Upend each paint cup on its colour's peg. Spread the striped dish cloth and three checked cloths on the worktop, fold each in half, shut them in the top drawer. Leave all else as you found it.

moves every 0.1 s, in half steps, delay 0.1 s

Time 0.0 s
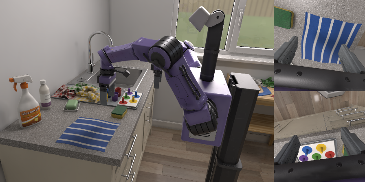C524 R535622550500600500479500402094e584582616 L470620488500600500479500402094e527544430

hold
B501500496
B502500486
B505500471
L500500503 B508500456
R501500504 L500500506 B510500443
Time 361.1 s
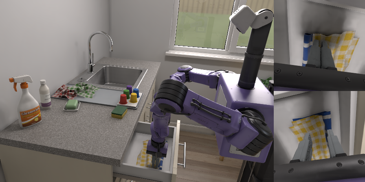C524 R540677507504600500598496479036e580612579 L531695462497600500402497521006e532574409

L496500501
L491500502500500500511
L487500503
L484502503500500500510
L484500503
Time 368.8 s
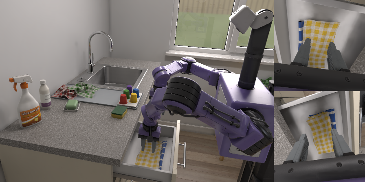C524 R533646514500600500596500471053e582599582 L521669462501600510402499521040e536565393

R447410561500530500500 L483406483537500491500
R444424563500530500500 L481408482537500491500
R442440565500530500500 L480412483539500492495
R439462567501528499500 L478420482539500492500
R436480573501526499500 L476426482537500491500
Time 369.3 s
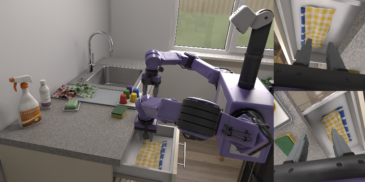C524 R522630527500600499587500451053e584591582 L517650459507593535402499521035e542568369

R429494579501526499500 L473430479540500491500
R421500583501526501500 L470432476540500491500
R418502586501526501500 L470432476543500491500
R417500587501526501500 L469434474543500491500
R418500586501526501500 L469436474542500490500
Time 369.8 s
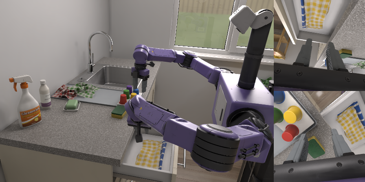C524 R507628543501600500577499436053e581589580 L512635454513579560402500521035e549577353

R420500585501524501500 L467440475540500491500
R426502579501522501500 L472444477539500492500
R432502571501520501500 L474450480536500492500
R444502558501518501500 L478456482532500493500
R458500546501516501500 L482466486527500495500
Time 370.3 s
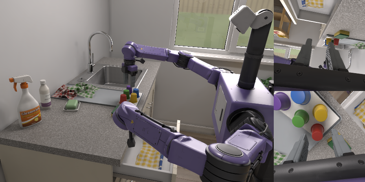C524 R491628560501600500565499424053e574588573 L506624449517558580402500521035e554586345

R473500530 L489476491
hold
hold
hold
hold
hold
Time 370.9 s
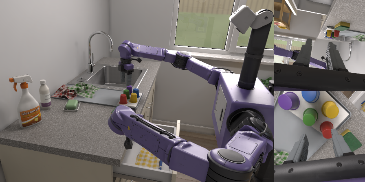C524 R487628565500600500561500420053e569587569 L504620448518550585402499521035e555588344

B503500500
B513500500
B526500500
B540500500
B550500500
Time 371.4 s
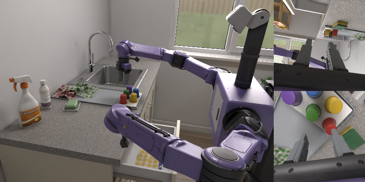C524 R481627566499600500561501420053e565587570 L498619449517550585402499521035e550588345

B559500500
B563500499
R500500500 B564500499
B561500500
B556500500
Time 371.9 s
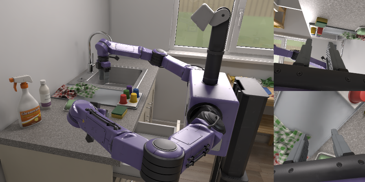C524 R449628573500600500561500420053e535587576 L466620455518550585402500521035e520588351

B548500500
B536500500
B522500500
B509500500
hold
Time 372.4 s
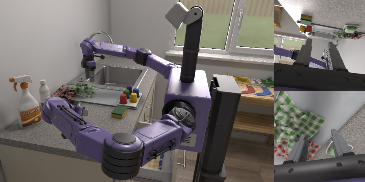C524 R429629577501600500561500420053e513587580 L446620459518550585402500521035e498588355

hold
hold
hold
hold
hold
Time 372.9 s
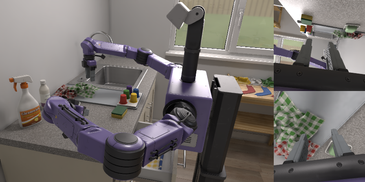C524 R430628576500600500561500420053e513587580 L447620459518550585402500521035e498588355

hold
R501512499
R499530499
R499552499
R500566497
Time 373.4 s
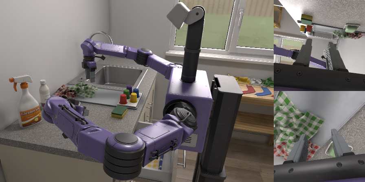C524 R430631576500600500561500420053e513588581 L447620459518550585402500521035e498588355

R502576496
R502582496
R499580496
R500576497
R500566497
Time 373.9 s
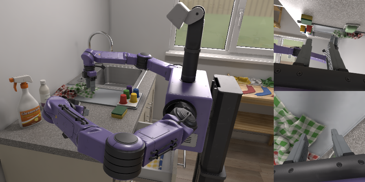C524 R430647575500600500560500420053e513596583 L447620459518550585402500521035e498588355

R501556499
R500546500
R500536500
R500524500
hold
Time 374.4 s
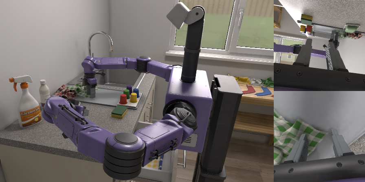C524 R430657575500600500561500420053e513601583 L447620459518550585402500521035e498588355

hold
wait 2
R500504500
R500506500
R500510500
R500510500
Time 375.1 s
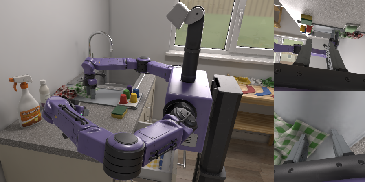C524 R430659575500600500561500420053e513602583 L447620459518550585402500521035e498588355

R500510500
R500510500
hold
R500510500499500499495
hold
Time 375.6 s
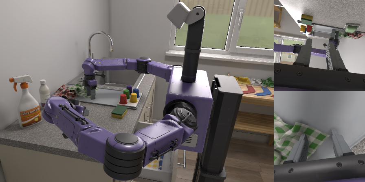C524 R430659575499600501560501420053e513602583 L447620459518550585402499521035e498588355

R500508500499500499495
hold
R501508499499500499495
hold
R503508500497500500496
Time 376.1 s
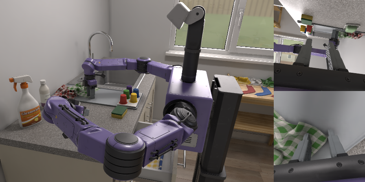C524 R430659575499600501560501420039e513602583 L447620459518550585402499521035e498588355

hold
R501508499497500497495
hold
R500510500499500499495
hold
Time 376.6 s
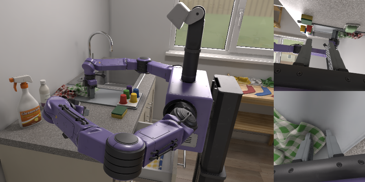C524 R430659575499600501560501420031e513602583 L447620459518550585402499521035e498588355

R500508500499500499496
hold
R501508499499500499495
hold
R501510499499500499491
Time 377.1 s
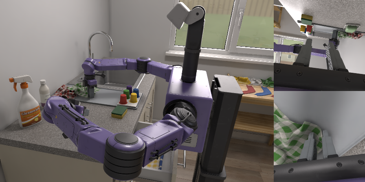C524 R430659575499600501560501420018e513602583 L447620459518550585402499521035e498588355

R500508500499500499491
R500508500499500499495
hold
hold
hold
